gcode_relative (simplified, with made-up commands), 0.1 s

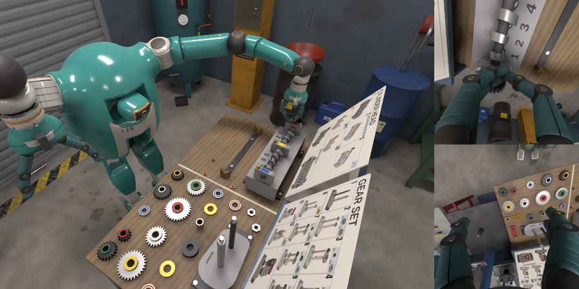R 418 -320 1204, 0 1 -100, 0 100 1, 126, tips 0 -75 146, 12 74 147, -12 74 147. L 560 482 979, 0 -1 -100, -91 -41 1, 0, tips 0 6 143, 12 -3 143, -12 -14 148. Base. Camera 901 -342 1629, -49 53 -70, 73 69 1

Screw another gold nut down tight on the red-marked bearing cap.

T2 G91 G1 X0.0 Y0.0 Z0.0 A0.0 B0.0 C0.0 S7.5
T2 M100 (thumb) 0.0 3.6 0.8
T2 M100 (index) 0.0 -4.0 0.8
T2 M100 (middle) 0.0 -1.8 -0.5
